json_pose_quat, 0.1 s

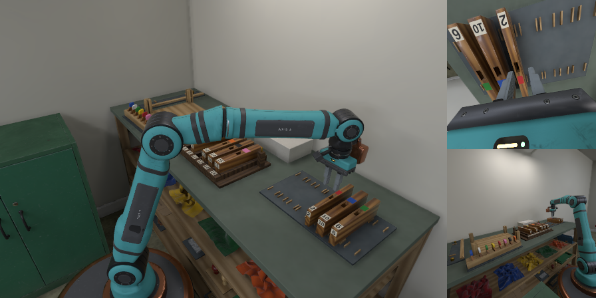R 720 -358 990, 0 1 -100, -6 100 1, 29. Base. Camera -12 -847 1610, 45 73 -51, 85 -53 -1
{"arm": {"position": [0.720, -0.358, 0.990], "rotation": [0.001, 0.029, -1.000, -0.004], "gripper": 0.029}, "base": [0.000, 0.000, 0.000]}

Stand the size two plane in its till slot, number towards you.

{"arm": {"position": [0.723, -0.372, 0.980], "rotation": [0.001, 0.030, -1.000, 0.000]}}
